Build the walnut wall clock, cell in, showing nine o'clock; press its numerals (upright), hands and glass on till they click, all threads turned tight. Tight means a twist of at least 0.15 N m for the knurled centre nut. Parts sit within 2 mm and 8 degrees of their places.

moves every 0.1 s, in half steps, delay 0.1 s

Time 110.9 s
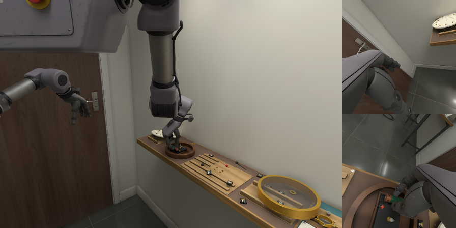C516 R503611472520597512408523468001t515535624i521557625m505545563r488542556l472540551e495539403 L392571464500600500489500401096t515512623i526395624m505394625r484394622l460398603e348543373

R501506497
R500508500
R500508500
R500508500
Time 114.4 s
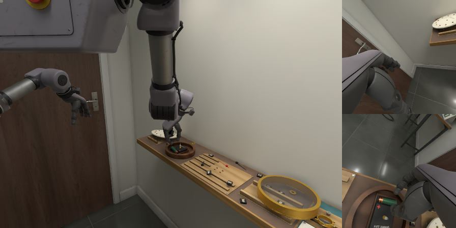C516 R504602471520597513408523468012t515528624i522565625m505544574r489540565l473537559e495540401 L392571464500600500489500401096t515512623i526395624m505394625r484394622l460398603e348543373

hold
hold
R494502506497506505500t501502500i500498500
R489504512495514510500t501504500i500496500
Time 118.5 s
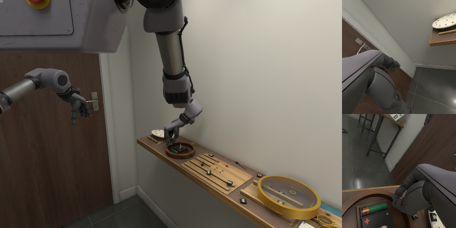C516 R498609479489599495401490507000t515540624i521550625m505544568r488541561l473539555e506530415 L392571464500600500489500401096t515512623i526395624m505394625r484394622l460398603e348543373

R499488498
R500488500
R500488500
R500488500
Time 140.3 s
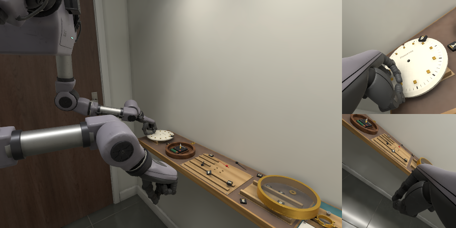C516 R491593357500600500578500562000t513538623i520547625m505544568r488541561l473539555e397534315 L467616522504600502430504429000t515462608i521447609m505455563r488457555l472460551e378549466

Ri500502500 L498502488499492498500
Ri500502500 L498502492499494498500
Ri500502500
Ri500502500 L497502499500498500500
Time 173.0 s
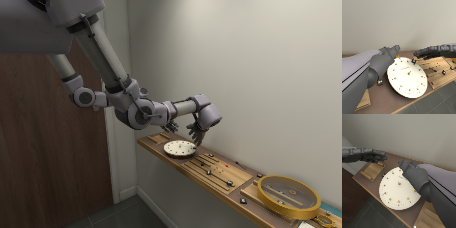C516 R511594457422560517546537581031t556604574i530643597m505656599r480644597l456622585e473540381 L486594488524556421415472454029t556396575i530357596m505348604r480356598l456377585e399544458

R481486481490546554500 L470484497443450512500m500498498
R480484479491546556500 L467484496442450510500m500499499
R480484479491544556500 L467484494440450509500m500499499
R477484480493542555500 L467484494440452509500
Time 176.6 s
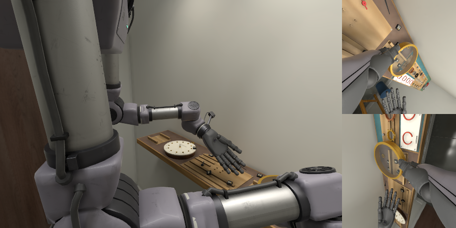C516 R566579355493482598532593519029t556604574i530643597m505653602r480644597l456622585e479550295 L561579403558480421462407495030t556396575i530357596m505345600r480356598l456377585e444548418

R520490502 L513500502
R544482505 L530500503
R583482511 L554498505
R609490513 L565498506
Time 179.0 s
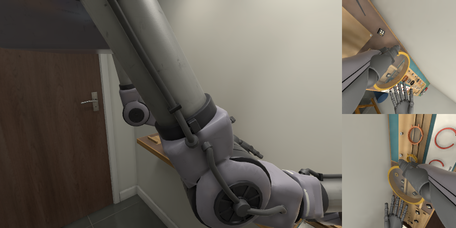C516 R598585362493483598533593518030t556604574i530643597m505654601r480645597l456622585e515540303 L583585403558482421462408494031t556396575i530357596m505344600r480355597l456377585e468548415

L504500492497500499500m500501501
Rm500498503r500500499 Lm500502502
Rr500499500 Lm500503503
Rm500497504 Lm500504504
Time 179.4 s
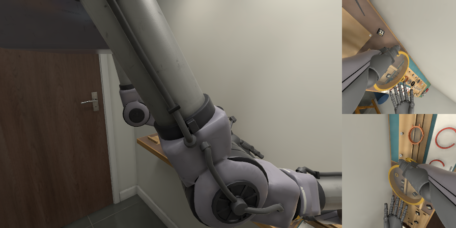C516 R598585362493484598533593517031t556604574i530643597m505656599r480646596l456622585e515540303 L583585402558483420463408493031t556396575i530357596m505344599r480355597l456377585e469548415

Rm500496505r500498503 Lm500504504
R497496505r500498503 L500496494
R497482503 L500480494
R494464502m500496505r500497504 L498464492m500504504
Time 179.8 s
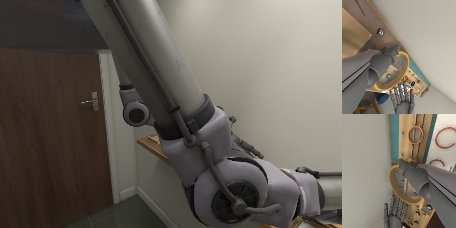C516 R598585362493484598533593517031t556604574i530643597m505656599r480646596l456622585e515540303 L583585402558483421463407492030t556396575i530357596m505346600r480355597l456377585e468549414

R486452496m500496505 L491450486r500502502
R478448490505498503500m500494506 L482448478496500499500m500504505
R472460486m500494506r500498502 L477456474m500504505
R475472487 L479470475r500502503
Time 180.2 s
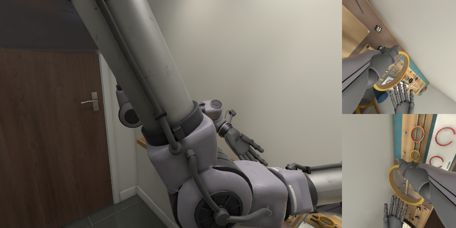C516 R596577361493484599533593517030t556604574i530643597m505655600r480646597l456622585e509543302 L581577401559484421463407492030t556396575i530357596m505346600r480355596l456377585e464549412

R484486495m500495506 L488484483m500505506
Rr500497503
Lm500505506
Rm500494507 Lm500506507r500502502
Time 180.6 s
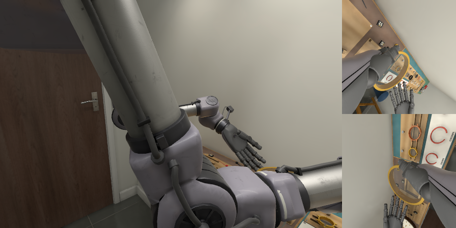C516 R593573358493484599533593517030t556604574i530643597m505655600r480645597l456622585e505545299 L578573398559484421464407492030t556396575i530357596m505345600r480354597l456377585e461550409

Rm500494507
B499501500
Rm500495506 Lm500506507r500503503 B498505502
Rm500495505 Lm500507507r500503504 B495512504
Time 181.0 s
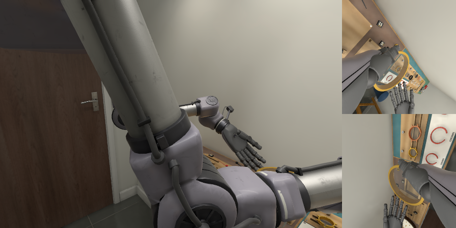C516 R593573358493484599533593517030t556604574i530643597m505654601r480644598l456622585e505545300 L578573398559484421464407492030t556396575i530357596m505345601r480355597l456377585e461550410

Rm500496505 Lm500507507 B491519507
Rm500495505 Lm500507507 B487527510
R494498508 Lr500503503 B484534513
Lr500504504 B481540515
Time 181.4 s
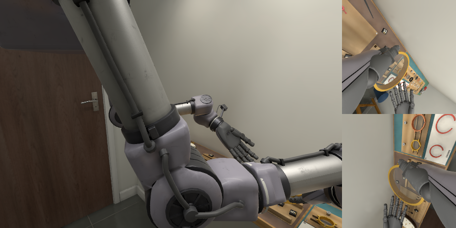C516 R587573369490485598533593518030t556604574i530643597m505655601r480645597l456622585e500545311 L571573409561484422464407491029t556396575i530357596m505347602r480356598l456377585e452550420

Rm500493507 Lr500503503 B478545517
Lr500502501 B475551519
Rm500492508 Lm500505506 B473555520
Lr500501501 B472558522
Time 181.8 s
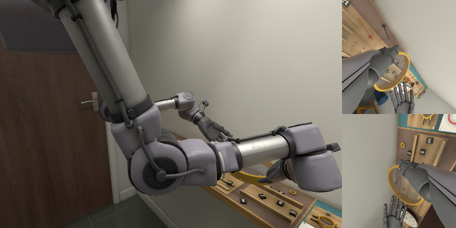C516 R575573390486485598532593519030t556604574i530643597m505654601r480645597l456622585e491545326 L557573429564484425464407489029t556396575i530357596m505347603r480356599l456377585e440550432

B470562523
Rm500492508 B469564524
Lm500505506 B467567525
B467567525
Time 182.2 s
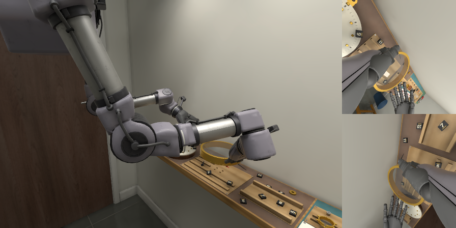C516 R555573420480485597531593521029t556604574i530643597m505653602r480644598l456622585e476545350 L535573458569484429465407487030t556396575i530357596m505346602r480355597l456377585e417550454

Rm500492508r500499501 L502498493495502497500m500506507 B467566524
Lm500508508 B468566524
Lm500509509 B469564524
Lm500508508 B470562524
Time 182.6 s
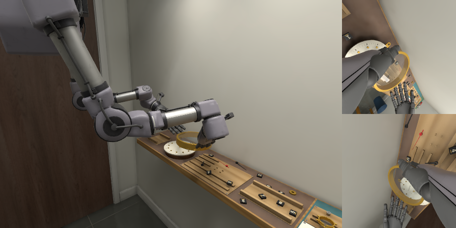C516 R528573455472485595529593523029t556604574i530643597m505653602r480644598l456622585e452545383 L505573491574484435466407484030t556396575i530357596m505346602r480355597l456377585e385550480

Rr500500501 Lm500505505 B471558522
Lm500505505 B474553519
B477548518
Rr500499500 B480543516
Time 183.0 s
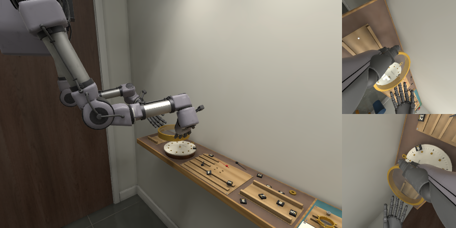C516 R508573478467485593527593525029t556604574i530643597m505653602r480645598l456622585e439545398 L483573513578485439467407482029t556396575i530357596m505347602r480355598l456377585e367550493

Rr500500499 B483536514
Rr500501498 B485530511
Rm500493509r501500500 B489523508
B492516506
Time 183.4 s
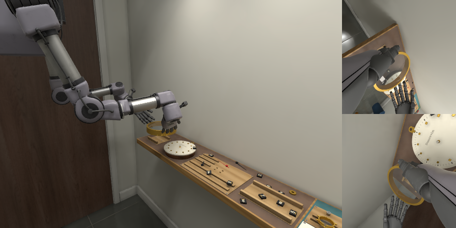C516 R491573496463485591526593526029t556604574i530643597m505653602r480645597l456622585e425545414 L464573529580484442468407480030t556396575i530357596m505346602r480355597l456377585e348550505

Rm500493508 B496509503
Rm500489511
Rm500489511
Rm500495505
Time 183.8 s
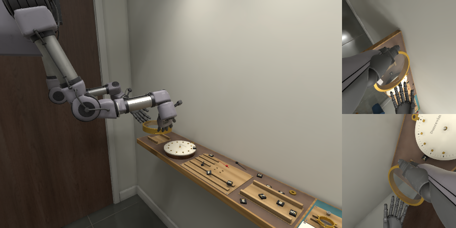C516 R487573499462485591526593526029t556604574i530643597m505652604r480644598l456622585e423545416 L460574532581485443468407480030t556396575i530357596m505346601r480355597l456377585e346550506

Rm500498502 Lm500507508
Rm500499500
Rm500498501 Lm500508508
Rm500498501 Lm500508508r500503503
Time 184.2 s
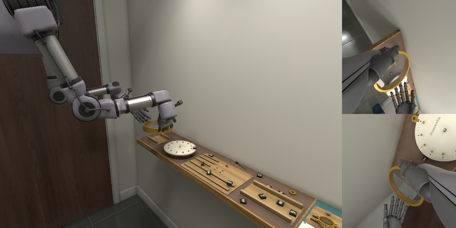C516 R488573499462485591526593526028t556604574i530643597m505651605r480644598l456622585e423545415 L461573532581485443469407480030t556396575i530357596m505345601r480355597l456377585e346550506

Rm500497501 Lm500508508
Rm500497501 Lr500502503
Rm500495502 Lr500502503
Rm500494504 Lm500507507
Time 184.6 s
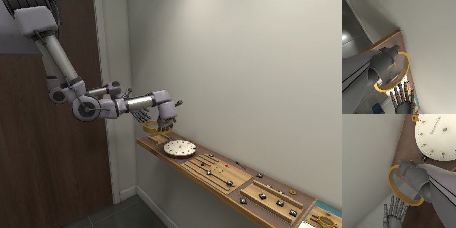C516 R488573499462485591526593527030t556604574i530643597m505654600r480645597l456622585e423545415 L461573532581484443468407480029t556396575i530357596m505347602r480356598l456377585e346550506

Rm500493506r500499501 Lr500501501
Rm500494506 Lm500507507r500501501
Rm500495506r500499502
Rr500498502
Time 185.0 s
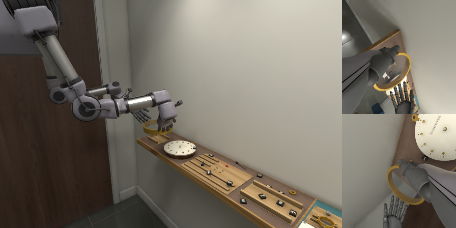C516 R488573499462485591526593527029t556604574i530643597m505653600r480646596l456622585e423545415 L461573532581484443468407480029t556396575i530357596m505348603r480356598l456377585e346550506

R494498508m500494507r500498503 L501500497
R491500511503500503500r500498502 L501504502492500496500r500501501
R491520511m500494508r500497503 L500524500
R492546509503498503500r500498502 L501546497m500506507
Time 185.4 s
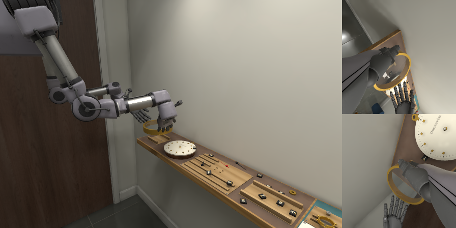C516 R487573499462485591526593526030t556604574i530643597m505654600r480646596l456622585e422545416 L461574533581484443468407481029t556396575i530357596m505348603r480356598l456377585e346550507

R496560506m500493508r500497503 L503562495
R496564506m500493508 L505566496m500506507r500501500
R496548506m500493509r500497504 L504550494m500506506
R494530506m500492509 L504528494m500505506
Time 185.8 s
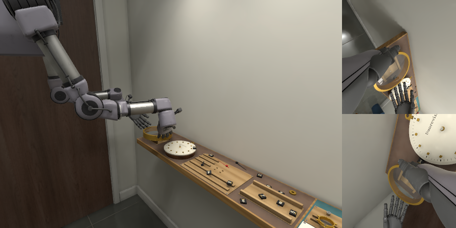C516 R487586500462485591526593526030t556604574i530643597m505654601r480645597l456622585e426543418 L460587533581483443468407482030t556396575i530357596m505346602r480356597l456377585e348549509

R496512506m500492509 L504510494
R496506508r500498502 L504504494m500505506r500500501
L504502494m500506506r500500501
Rm500494507r500499501 Lm500506506r500501501
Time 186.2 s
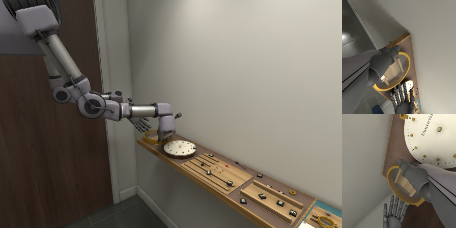C516 R487589499462486591526593525030t556604574i530643597m505653602r480644598l456622585e427543418 L460590533581483444468407481030t556396575i530357596m505346602r480355597l456377585e348549509

Rm500494506r500499501 Lm500505505r500501502
Rm500493507 Lm500505505
Rm500492508 Lm500506505
R494498502m500494506 L499500496
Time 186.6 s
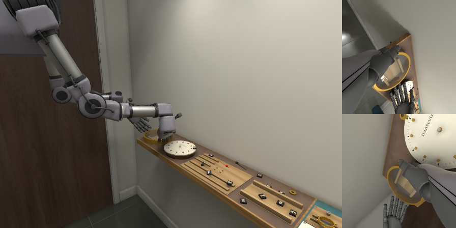C516 R487589500462486591527593525029t556604574i530643597m505653602r480644598l456622585e427543418 L460590533581483444468407481029t556396575i530357596m505347602r480355598l456377585e348549509

R499498496r500499501 L496500501
R504496492 L494498506m500507507
R508494491r500501499 L494494508r500501500
R506488494m500497503 L494488508r500498497
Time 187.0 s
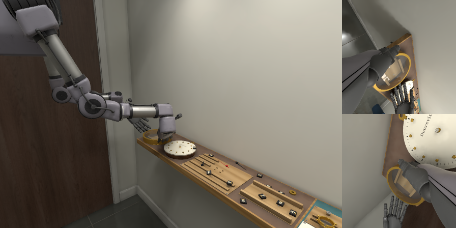C516 R488589498462484591525593527028t556604574i530643597m505650605r480643599l456622585e428543417 L459590534581482444467407483027t556396575i530357596m505351605r480356599l456377585e347549511

R501482497 L495482504m500502502r500498498
R499476498m500501498 L498476501m500498498
R498474501m500504495 L502472499m500495495r500498497
R500480500m500505495 L502478499m500495495r500498497
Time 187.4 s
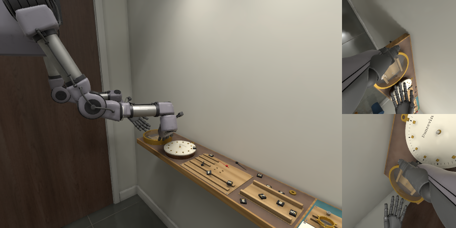C516 R488585498462483591524593527027t556604574i530643597m505649606r480644598l456622585e427543416 L459586535580481444467407483027t556396575i530357596m505353607r480355598l456377585e346549511

Lm500496497r500500499
R500498500 Lm500497498r500501501
Lr500501501
hold
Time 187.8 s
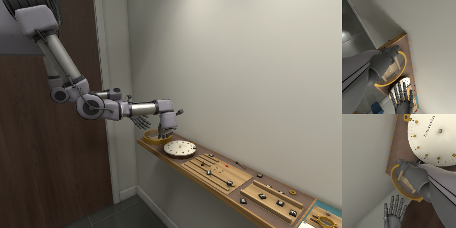C516 R488583498462483591524593528029t556604574i530643597m505653602r480644598l456622585e426543416 L459584535580481444466407484030t556396575i530357596m505347602r480355597l456377585e345549511

Rt506497502i500498503m500497503
Rt521476515i499488513m500472519r501486512l501497503
Rt519447534i497474522m500420517r506444522l505476516
Rt491420545i496468522m500400479r508407498l514434511
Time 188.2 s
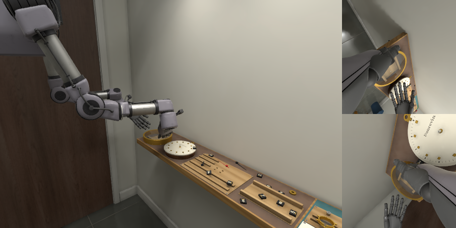C516 R488583498462483591524593528028t575581589i529631610m505617623r482624613l457615592e426543416 L459584535580481444466407484030t556396575i530357596m505347602r480355597l456377585e345549511

Rt446410535i497474515m500427454r507416457l516422477
Rt443435517m500471460l511445460
Rt464464501
Rt487486497m500499493l500498488
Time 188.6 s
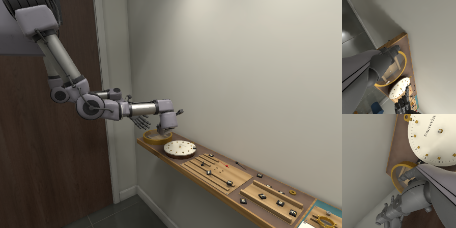C516 R488583498462483591524593528067t522493625i526606624m505544579r489540572l473537565e426543416 L459584535580481444466407484030t556396575i530357596m505347602r480355597l456377585e345549511

Rt493499499i500499500r500500494l500500494
R501502483497500499500t495506500i500496501m500500497 L494500500502502499500
R500502460495500497500t497510501i499493501 L486500502506506500500
R501506426490500495500t499510501i499491501 L473502507515510499500
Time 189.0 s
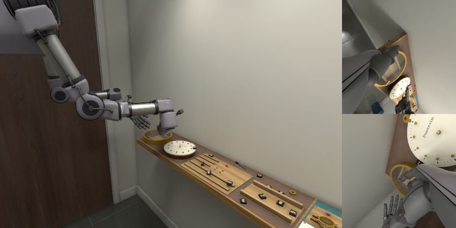C516 R488583496461484591525593527064t516494624i526602625m505544574r489540566l473537560e426544415 L458584535580481443466408483030t556396575i530357596m505347602r480355597l456377585e345549511

R501506401485500492500t500510497i499490500 L461502511521514499500
R502506384479500488500t500511492i499490497 L455502511527518500500
R501506374477500487500t500511488i499490492 L451500512534522500500
R501506369474500485500t500510487i499490488 L452500514537524498500
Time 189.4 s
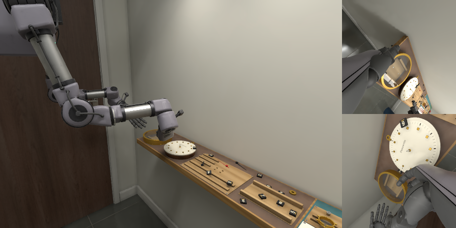C516 R489585475461498592532594515043t516508619i524588624m505544574r489540566l473537559e423546401 L450584536573492432464411472030t556396575i530357596m505347602r480355597l456377585e340549514

R503506368472500484500t500509491i500491487 L452500514540528500500
R502506371469500483500t500510496i499491492 L453500511542530499500
R502504371467500481500t500509498i499491496 L451498512546532498500
R500504372465502482500t500502499i500501500 L453498511546532498500
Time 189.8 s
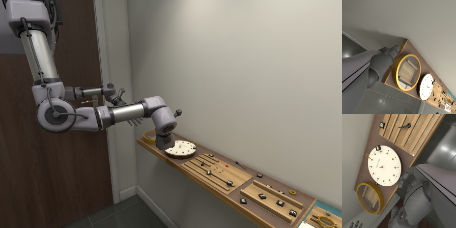C516 R490587447463523590543590495024t516520609i523575610m505544574r489540566l473537559e419543379 L439585539558514419456422455030t556396575i530357596m505347602r480355597l456377585e333547519

R500504372463502483500t500504499i500498499m500500499r500500499l500501499 L453498511548532499500
R501506375463504483500t500498500i500497500m500499500r500500501l500501500 L454498509548534499500
R501506374463504483500t500501501m500500501 L454498507550536498500
R498506372460506481500i500498500m500500501r500500501l500500501 L453498509551536496500
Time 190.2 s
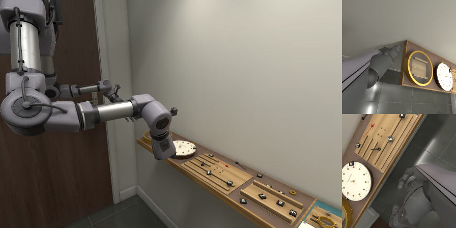C516 R490589420469551581554579471019t516523608i523571610m505543574r489540566l473538559e415535358 L428586541538543418443441443030t556396575i530357596m505347602r480355597l456377585e327546521

R499506374460506481500t500502499i500498499m500500499r500500499 L454498507549536496500
R499506374461506483500t500499500i500498500m500500499 L451500505550538498500
R499506376461508483500t500499500i500499500 L453500505550536498500
R499506374461510483500t500502499i500497499m500500499r500500499l500500499 L453500505549536496500
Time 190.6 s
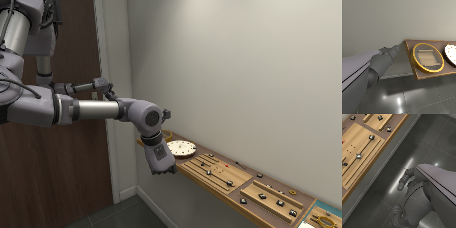C516 R491591389482577561562557446018t516523608i523569609m505543574r489540566l473538560e412517337 L416587543516574434424466444030t556396575i530357596m505347602r480355597l456377585e318544519

R497508377463510485500t500501500i500499500m500500501r500500501l500499500 L451500505547536497500
R499508374463510485500t500501500i500498500m500500501r500500501l500500499 L449500504547536497500
R499510376463510485500i500501501l500500501 L450502502543534496500
R499510374466510486500 L449504504541532497500
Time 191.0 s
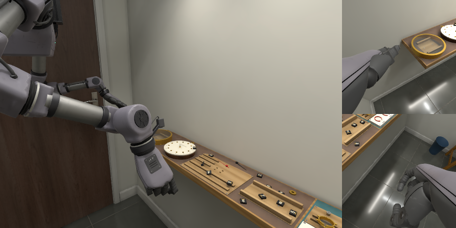C516 R491593363495592539562533429015t516525608i523567609m505543574r489540566l473538559e412503328 L405587545505591460411486457030t556396575i530357596m505347602r480355597l456377585e309542515

R499510374468510487500 L449506506539530498500
R501510375471510488500 L453508503537528498500
R499510374473510488500 L451510504535526499500
R499510382476508491500 L453516505529522499500
